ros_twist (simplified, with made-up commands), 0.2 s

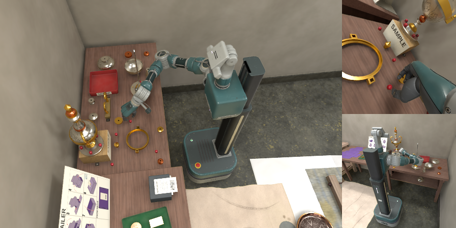R 566 -85 785, 5 -13 -99, 93 37 0, 18, tips 15 24 125, 15 70 126, 6 43 74, -10 40 66, -22 40 59. Base. Camera 458 756 2165, -9 -51 -86, -98 18 0

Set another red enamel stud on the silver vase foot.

twist: {linear: {x: 0.004, y: -0.016, z: -0.080}, angular: {x: 0.00, y: 0.00, z: 0.00}}
gripper: {position: 0.015}
thumb: {thumb_x: 0.000, thumb_y: 0.007, thumb_z: 0.000}
index: {index_x: 0.001, index_y: -0.011, index_z: 0.001}
middle: {middle_x: 0.000, middle_y: 0.000, middle_z: 0.000}
ring: {ring_x: 0.000, ring_y: 0.000, ring_z: 0.000}
little: {little_x: 0.000, little_y: 0.000, little_z: 0.000}
cmd_vel: {linear: {x: 0.000, y: 0.000}, angular: {z: 0.00}}
